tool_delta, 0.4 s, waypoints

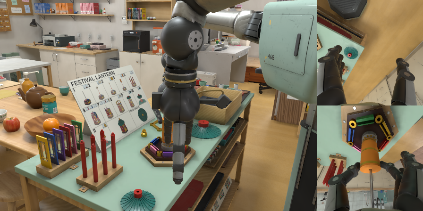R 43 371 889, -3 87 -49, 100 0 -8, 41, tips 0 -30 144, 23 79 145, 0 29 146, -23 81 144. L 44 273 473, 1 100 -1, -7 -1 -100, 126, tips 0 76 145, 23 -74 147, 0 -74 147, -23 -74 147. Base. Camera 1310, 0 33 94, 100 -1 0

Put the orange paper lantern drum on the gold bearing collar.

R501500501499500501499t500499500i500500500m500501501r500500500 L500500500500500500500 B500500500
